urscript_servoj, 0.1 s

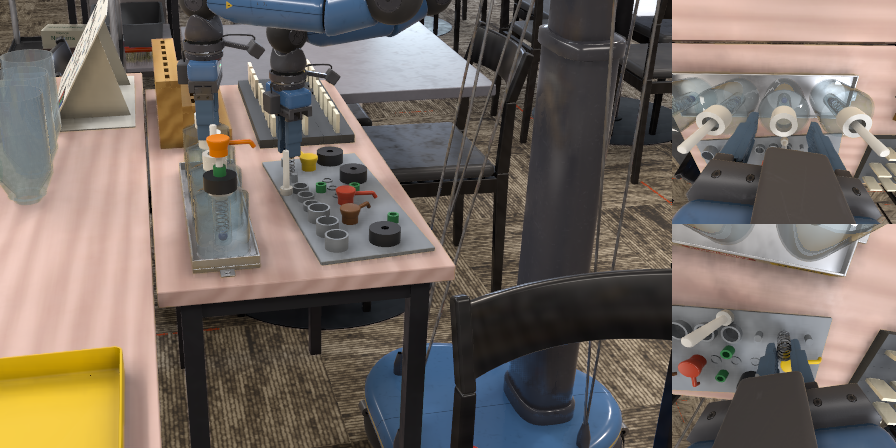R joints -20 -1 90 0 -89 0, 407 -97 62, 0 0 -100, 34 -94 0, 21. L joints -24 30 63 0 -93 14, 564 -1 150, 0 0 -100, -18 -98 0, 70. Torso joints 828. Base. Camera 664 1560 697, -19 -88 -43, -98 20 1
servoj([-0.3475, -0.0146, 1.5638, 0.0014, -1.5500, 0.0020]) # right
rq_move(199) # right
servoj([-0.4215, 0.5194, 1.0990, -0.0005, -1.6212, 0.2420]) # left
rq_move(65) # left
set_torso([0.828])
set_base([0.000, 0.000, 0.0000])

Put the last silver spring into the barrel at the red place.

rq_move(207) # right
servoj([-0.4213, 0.5195, 1.1075, -0.0005, -1.6296, 0.2419]) # left
